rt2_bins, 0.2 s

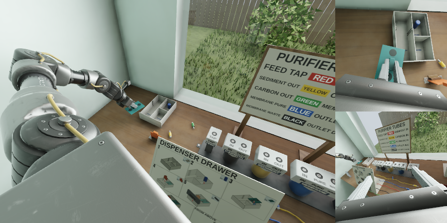R 411 -459 462, 58 74 -35, 76 -65 -10, 110. L 431 684 109, 52 1 -86, 2 -100 0, 13. Base. Head 46 45. Camera 106 58 740, 49 50 -71, 72 -70 0

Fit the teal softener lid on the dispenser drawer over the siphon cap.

0 128 128 128 128 128 128 0 160 113 130 128 128 138 255 128 128 128 128 128
